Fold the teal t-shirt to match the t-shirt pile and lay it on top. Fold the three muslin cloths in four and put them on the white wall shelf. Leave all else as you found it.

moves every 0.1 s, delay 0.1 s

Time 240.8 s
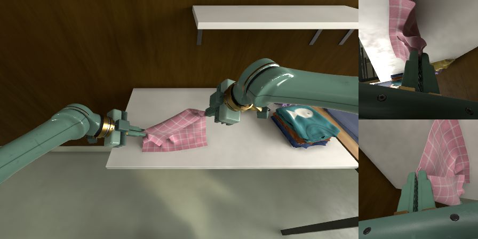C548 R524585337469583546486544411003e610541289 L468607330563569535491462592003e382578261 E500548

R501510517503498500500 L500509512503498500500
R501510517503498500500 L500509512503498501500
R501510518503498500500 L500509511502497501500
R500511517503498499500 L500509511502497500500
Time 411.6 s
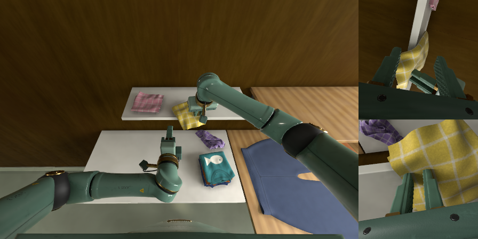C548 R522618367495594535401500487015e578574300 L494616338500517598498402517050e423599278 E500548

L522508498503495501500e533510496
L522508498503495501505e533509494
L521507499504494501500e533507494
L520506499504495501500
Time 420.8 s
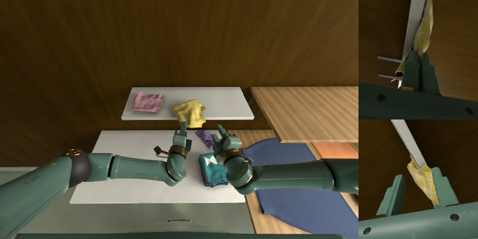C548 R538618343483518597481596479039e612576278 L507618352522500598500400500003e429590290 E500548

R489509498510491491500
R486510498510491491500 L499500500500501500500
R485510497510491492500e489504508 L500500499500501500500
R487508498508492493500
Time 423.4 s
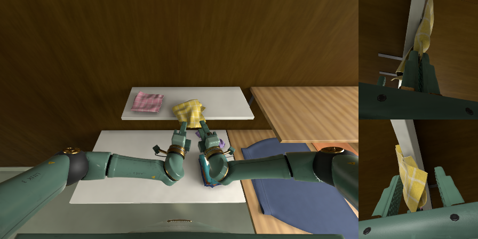C548 R525623355476500597500600500038e596582287 L507618352524500597500400500003e428589290 E500548

R501493498500500500490
R500493497
R500493496500500500492
R501493495
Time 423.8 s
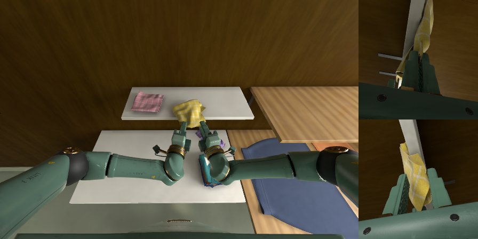C548 R525620354476500597500600500020e598581286 L507618352524500597500400500003e428589290 E500548

R501493496500500500495
R501494497
R500495498
hold
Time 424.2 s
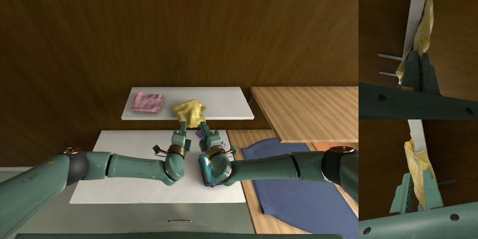C548 R525618353476500597500600500015e599580286 L507618352524500597500400500003e428589290 E500548

hold
hold
R501500496502500500500 L500499499
R502500493504500500503
R502501490505500500500 L499498498
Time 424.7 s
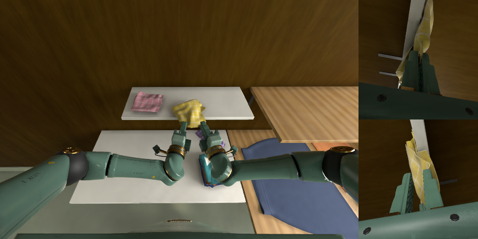C548 R526618352476499597500600501015e599581285 L507618352524500597500400500003e428589290 E500548

R502502488506500500500 L499497498
R501504488508500500500 L498497497
R500505490510500500500 L498496497
R500506492512500500500e488513495 L497496497500499500500
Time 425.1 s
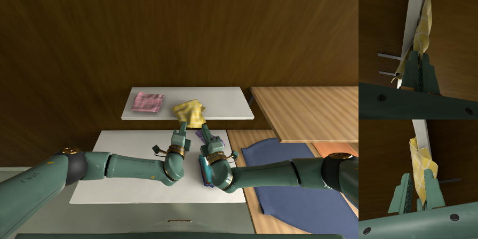C548 R526619347477489597500599511018e598586282 L506617351524500597500400500003e426589290 E500548

R500508492512500500503e486514495 L496495497
R499510493512500500500e484516494 L496495495500499500500
R498512493512500500500 L496494494500499500500
R498514494512500500500 L495493495
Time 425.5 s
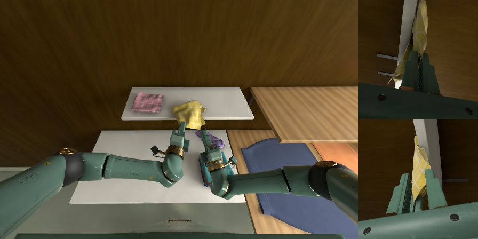C548 R526623345476473593500596528021e592592280 L505615350523500597500400500003e425590290 E500548

R498515495511500500500 L495493495500499500500
R497513497510500500500 L495494495
R497510498507500500500 L497495496
L498497498
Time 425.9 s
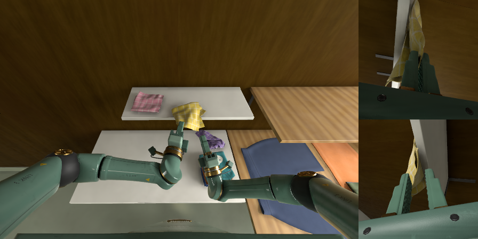C548 R525629343476458588500590543021e583599276 L503613348522500598500400500003e422590289 E500548

R500502500
hold
R500500500
hold
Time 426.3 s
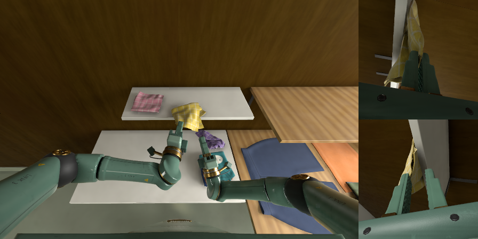C548 R525630343476457587500590544021e582599276 L503612348522500598500400500003e422589289 E500548

R499498498498500500500
R499496496495500500504 L500499500
R498493495492501500500 L500498500500501500500
R498492494490500500504 L500497500500502500500
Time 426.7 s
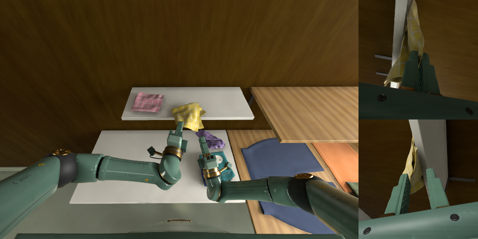C548 R524628342477463590500593538025e586597277 L503612348522500597500400500003e422589289 E500548

R496491495489500500500 L499497500
R496491497489500500500 L499497500500502500500
R495491499490500500500 L499497500e497494505
R495492500491500500500e508489508 L499496500500502500500
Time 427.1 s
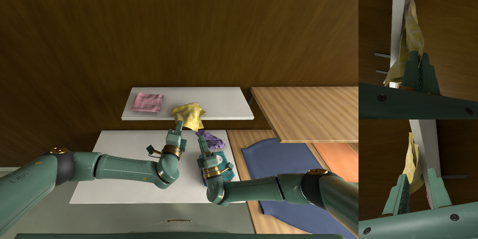C548 R523625340477478595500597523029e592593278 L502611348525500597500400500003e420587290 E500548

R494492501491500500500 L500496501500502500500
R493492502492500500500 L500497501
R494493502494500500500 L500497500501501500500
R496495501495500500500 L499497499501501500500
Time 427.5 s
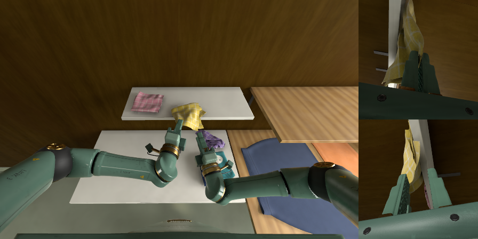C548 R520622341477489597500599512029e594590281 L502610348527500596500400500003e419586291 E500548

R498498500 L500498499500501500500
R499499500 L500499500
L500500500
hold
R501500500
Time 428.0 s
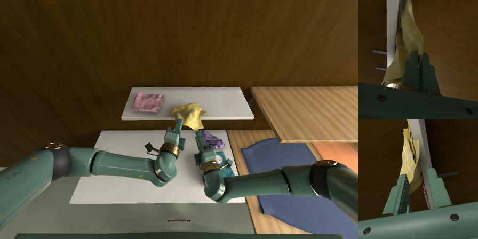C548 R520621341477491597500600509029e594589281 L502609348528500596500400500003e419585291 E500548

R506502500501499500500
R511504500502498500500
R517506501503497499500
R520507502504496499497
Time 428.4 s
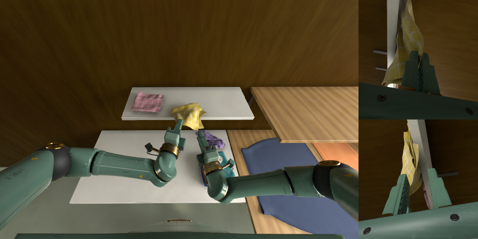C548 R524623342475489596500599511029e597588281 L502609348528500596500400500003e419585291 E500548

R517506504504496499500
R512505505504496500500
R505502509
R501501512502499500500
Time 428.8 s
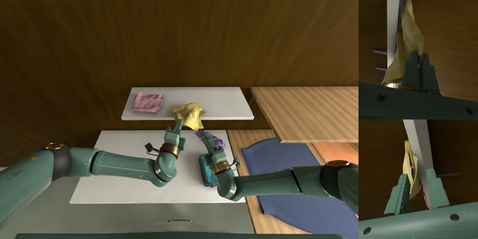C548 R529625344469484594500599517026e599587280 L502609348528500596500400500003e419585291 E500548

R498500514e493497508
R497500515
R497499515
R497498514
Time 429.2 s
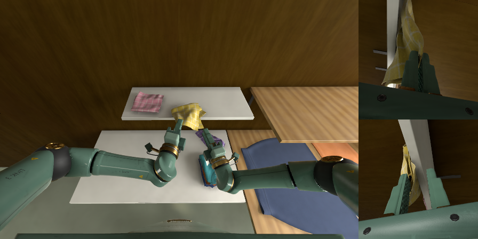C548 R528625350469483594500598518026e596586283 L502609348528500596500400500003e419585291 E500548

R496497513
R496497512
R497497509
R498498506
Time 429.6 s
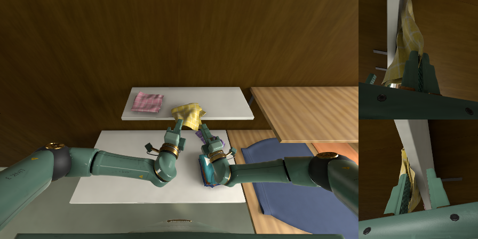C548 R527624355469483594500598518026e594585285 L502609348528500596500400500003e419585291 E500548

R498499503
hold
hold
hold
R501499500500500500484
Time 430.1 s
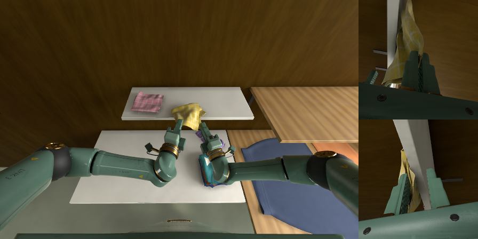C548 R526624356469483594500598518026e594585286 L502609348528500596500400500003e419585291 E500548

R501498500500500500474
R500497499
hold
hold
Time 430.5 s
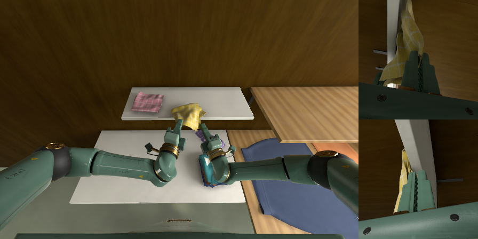C548 R526623356469483594500598518002e594585286 L502609348528500596500400500003e419585291 E500548

R500499500
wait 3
L500501500500500500510
L500502499500500500516
L499503495
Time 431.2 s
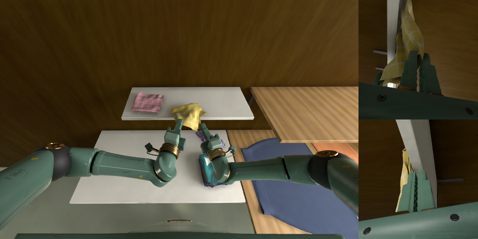C548 R526623356469483594500598518002e594585286 L502610348528500596500400500019e419585291 E500548

L498503491500500500503
R501498499 L496502485
R502497498 L495502481500500500503
R502497498499500500500 L493502482
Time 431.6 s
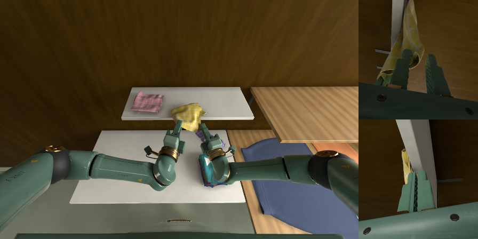C548 R526623356469483594500598518002e595584285 L501611344528500596500400500025e417588289 E500548

R501496498497500500500 L491500487498500500503
R501494498494500500500 L486499492494499500500
R502490497491500500500 L480497496491499500503
R502486495489500500500e516481504 L473496498489499500500e473485499
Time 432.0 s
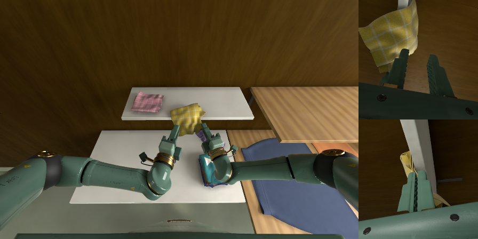C548 R527621355469489595500599512002e599581286 L496611339527506596500400506031e410587286 E500548

R501483494489500500500 L467495498489499500503e468480498
R501481493489500500500 L464493498489499500500e466478495
R501479492489500500500 L463493499489499500500e465476492
R501478492489500500500 L464492500489498501500e468475491
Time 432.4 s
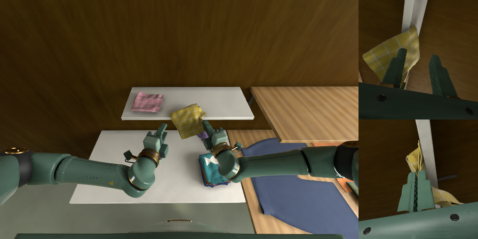C548 R528614353469505595500600495002e606572287 L483608338526521594500402522034e396578284 E500548

R500477493489500500500 L467492500489498501500e470474491
R499476493487500500500 L471493501489499500500
R498476493486501500500 L473494502488500500503
R496474492485500500500 L475494502487500500500
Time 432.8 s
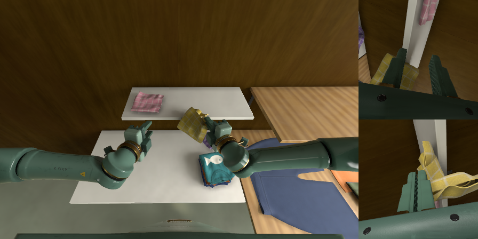C548 R528604350470521593500597478002e611563287 L470606338525536590500407537034e385567280 E500548

R494473492485500500500 L476494502487499500500
R493472492484500500500 L478493502488499500500
R493472492484500500500e499468510 L479493502488500500500
R492472493484500500500 L482493502487500500500
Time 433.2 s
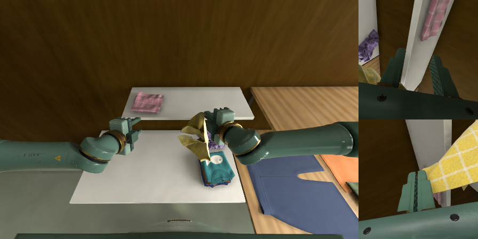C548 R525593346470541586500590457002e612552290 L460603339525552582500415553037e378557276 E500548

R492473493484501500500 L485493501487500500500
R492474494484501500500 L488493501488500500500
R491475495485500500500 L490493500490500500500
R491476495485500500500 L492492500490500500500
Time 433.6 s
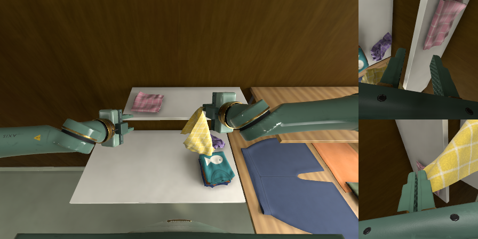C548 R522582343470559575500579438002e610539294 L454601339525565572501426567037e374549274 E500548

R491477496486500500500 L493492500491500500500
R492481496488500500500 L495493500492500500500
R494486497491500501500 L498495500494500500500
R497493498495500501500
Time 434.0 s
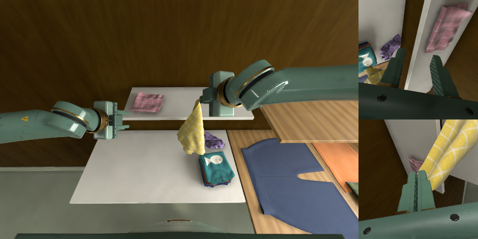C548 R519574342470571563500566425002e607530296 L452598339525573563501434576037e374544274 E500548

hold
R500499500 L500500499
hold
hold
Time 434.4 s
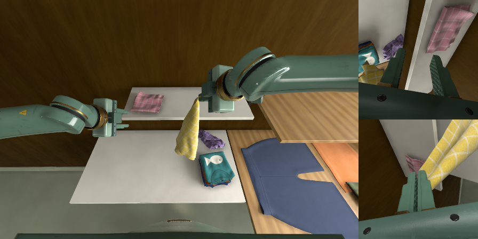C548 R518573341469573561500564423002e606529296 L452598339525574562501436576037e374544274 E500548

hold
hold
hold
R500500499
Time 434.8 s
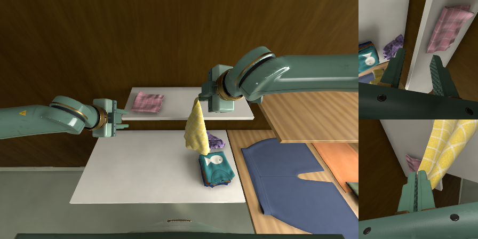C548 R518573342469573561500564423002e606529296 L452598339525574562501436576037e374544274 E500548

hold
hold
hold
hold
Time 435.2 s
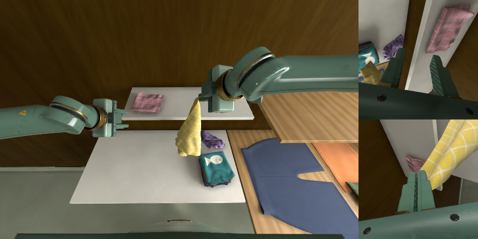C548 R518573341469573561500564423002e606529296 L452598339525574562501436576037e374544274 E500548

hold
hold
hold
hold
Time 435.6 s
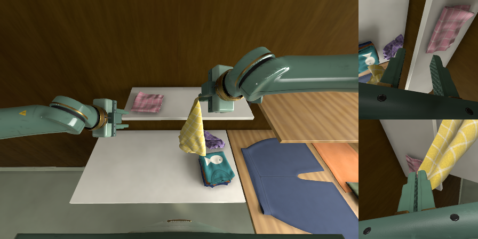C548 R518573341469573561500564423002e606529296 L452598339525574562501436576037e374544274 E500548

hold
hold
hold
hold
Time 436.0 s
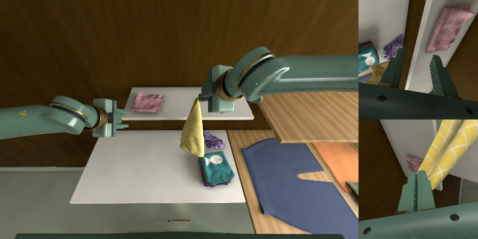C548 R518573341469573561500564423002e606529296 L452598339525574562501436576037e374544274 E500548

hold
hold
hold
hold
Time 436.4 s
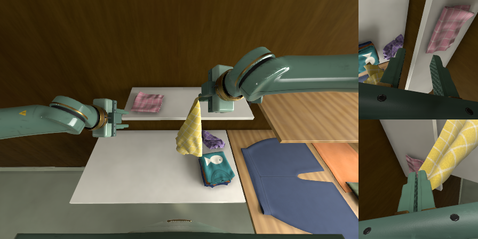C548 R518573341469573561500564423002e606529296 L452598339525574562501436576037e374544274 E500548

hold
hold
hold
hold
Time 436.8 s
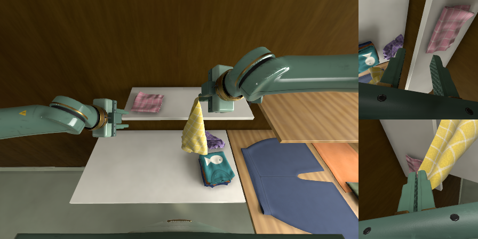C548 R518573341469573561500564423002e606529296 L452598339525574562501436576037e374544274 E500548

hold
hold
hold
hold
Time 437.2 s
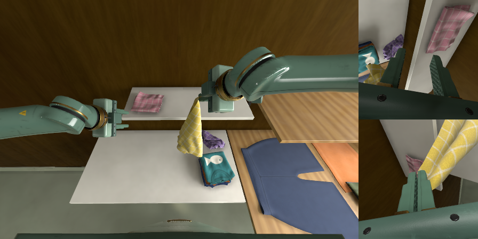C548 R518573341469573561500564423002e606529296 L452598339525574562501436576037e374544274 E500548

hold
hold
hold
hold
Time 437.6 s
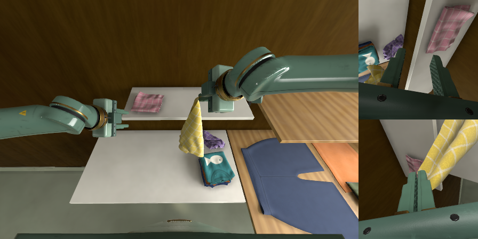C548 R518573341469573561500564423002e606529296 L452598339525574562501436576037e374544274 E500548

hold
hold
hold
hold
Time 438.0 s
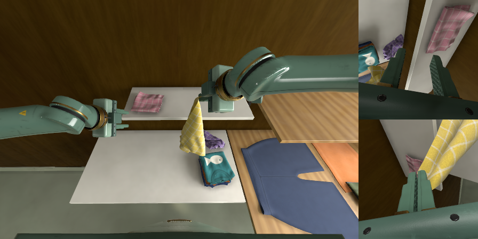C548 R518573341469573561500564423002e606529296 L452598339525574562501436576037e374544274 E500548

hold
hold
hold
hold
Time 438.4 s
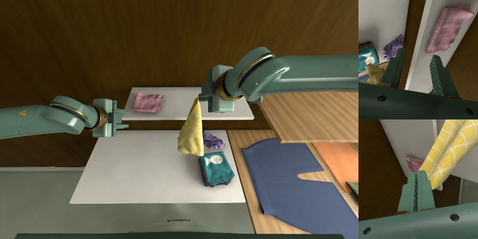C548 R518573341469573561500564423002e606529296 L452598339525574562501436576037e374544274 E500548

hold
hold
hold
hold
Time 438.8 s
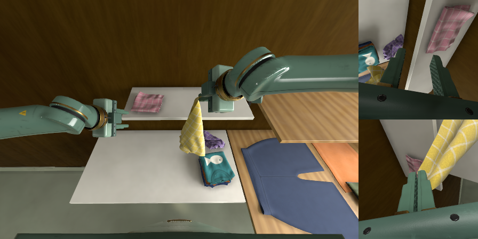C548 R518573341469573561500564423002e606529296 L452598339525574562501436576037e374544274 E500548

hold
hold
hold
hold
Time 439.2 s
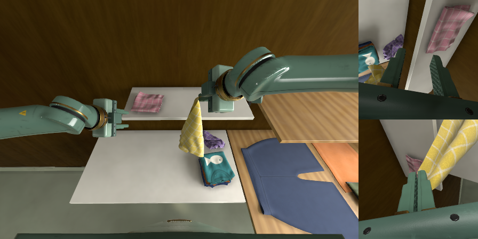C548 R518573341469573561500564423002e606529296 L452598339525574562501436576037e374544274 E500548

hold
hold
hold
hold
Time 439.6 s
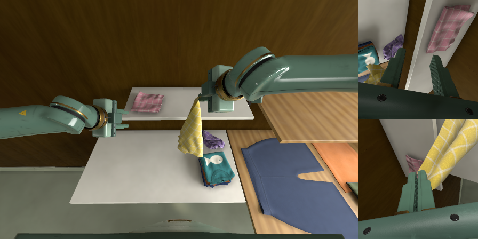C548 R518573341469573561500564423002e606529296 L452598339525574562501436576037e374544274 E500548

hold
hold
hold
hold
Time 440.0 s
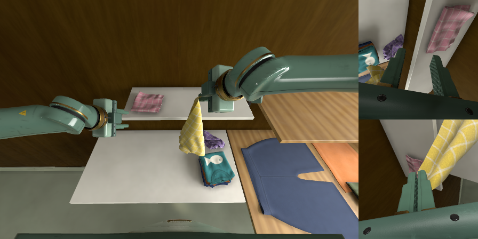C548 R518573341469573561500564423002e606529296 L452598339525574562501436576037e374544274 E500548

hold
hold
hold
hold
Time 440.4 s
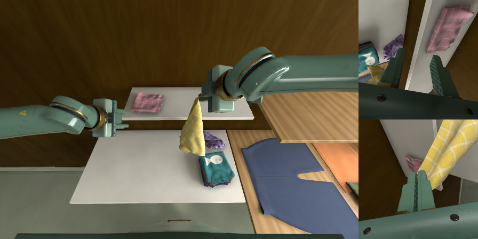C548 R518573341469573561500564423002e606529296 L452598339525574562501436576037e374544274 E500548

B497503500
B493508500
B488513500
B484517500
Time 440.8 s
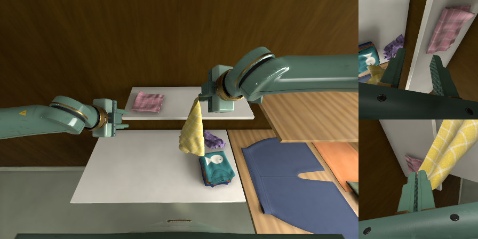C548 R518573341469573561499564423002e605529294 L451598339525574562501436577037e372544273 E500548

B480522500
B477526499
B474529499
B472531500
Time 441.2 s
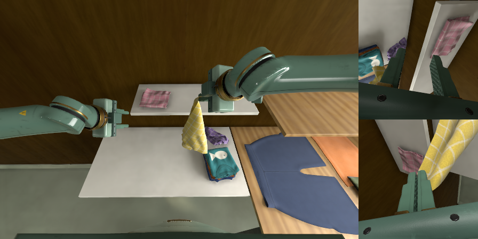C548 R518573341469573561500564423002e605529294 L452598339525574562501436576037e372544273 E500548

L499499499 B470534500
B469535500
B469534500
B470533500
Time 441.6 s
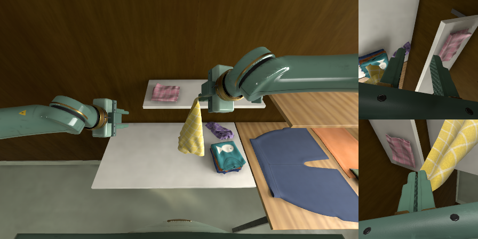C548 R518573341469573561500564423002e605529294 L452598339525574562501436576037e372544273 E500548

B471532499
B473530499
B476527500
B479523500
